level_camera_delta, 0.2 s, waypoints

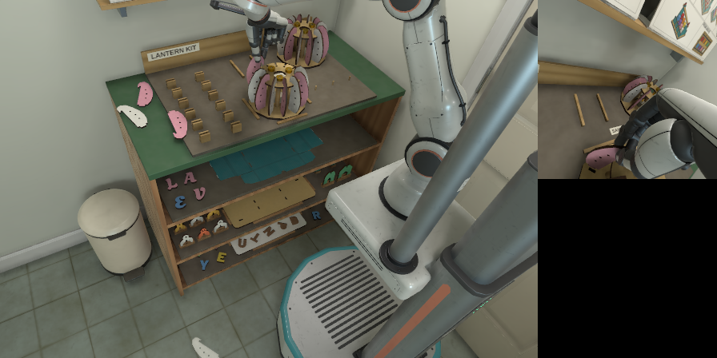R 11 659 1109, 1 100 4, 32 -5 95, 0, tips 21 56 176, 34 77 178, 10 78 178, -14 61 79, -31 59 72. Base. Camera 1699, 5 75 65, 100 -7 0

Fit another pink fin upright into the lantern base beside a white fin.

R503505498500500500500t504535485i496483493m498483491r500500500l501500501
